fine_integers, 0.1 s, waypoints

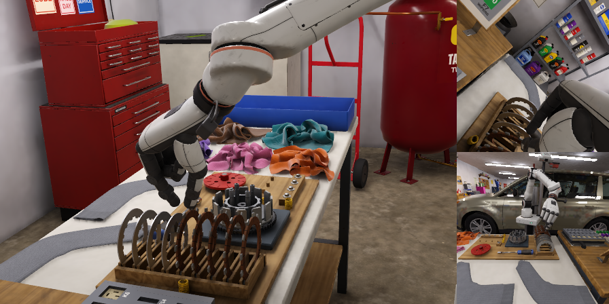R 593 358 168, 10 -25 -96, 96 29 2, 0, tips 22 52 176, 23 81 178, 9 62 105, -14 57 93, -30 56 85. Base. Camera 11 933 506, 61 -74 -30, -78 -63 -4
59312,35840,16774,17331,23279,-2149,0,2157,5161,17647,2288,8100,17808,916,6192,10538,-1392,5745,9350,-3025,5582,8478,0,0,0

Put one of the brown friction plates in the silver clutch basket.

59350,35851,16466,17465,23253,-2082,34,2165,5136,17653,2240,8080,17797,915,6186,10543,-1400,5745,9347,-2946,5585,8476,-20,92,0
